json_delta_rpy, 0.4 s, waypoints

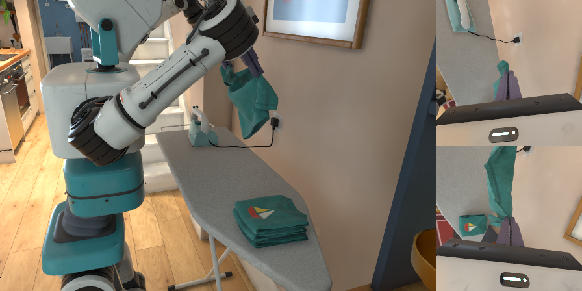R 477 -7 1285, 57 2 -82, 82 2 57, 4. L 472 235 1269, 57 1 -82, 82 2 57, 3. Base. Camera 85 -860 1434, 29 88 -38, 95 -30 2

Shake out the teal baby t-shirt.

{"right": {"position": {"x": -0.1, "y": -0.4, "z": 9.3}, "rotation": {"roll": -0.1, "pitch": 0.0, "yaw": 0.1}, "grip": 0.04}, "left": {"position": {"x": -0.4, "y": -1.0, "z": 9.0}, "rotation": {"roll": 0.1, "pitch": -0.1, "yaw": -0.1}, "grip": 0.01}}
